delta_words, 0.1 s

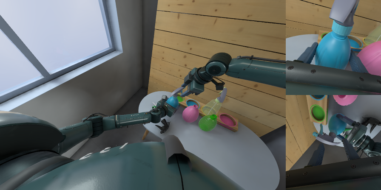R 220 353 373, -16 92 37, -24 32 -92, 50. L 205 510 413, 67 30 68, 71 -1 -70, 80. Base. Camera 581, 0 72 69, 100 0 0

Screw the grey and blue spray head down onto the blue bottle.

R left 8 up 2 away 16 tipnear 8 ccw 15 tipright 9 L right 0 tipaway 0 close 5 B500500500
